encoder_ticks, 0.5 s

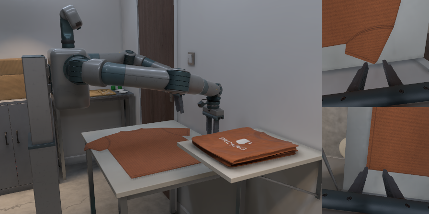R joints 85 41 -100 75 90 -76 34, 705 -341 908, -1 0 -100, 0 100 0, 46. L joints 94 21 -114 67 -85 64 -133, 784 164 939, 17 0 -99, 0 100 0, 46. Torso joints 774. Base. Camera -120 -1531 1411, 40 89 -23, 91 -41 -1
3012,2514,911,2896,3071,1182,2433,46,3113,2285,754,2815,1078,2772,534,46,774,0,0,2048

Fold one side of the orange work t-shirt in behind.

2968,2490,908,2846,3057,1222,2413,46,3029,2221,748,2706,1041,2705,519,46,774,0,0,2048
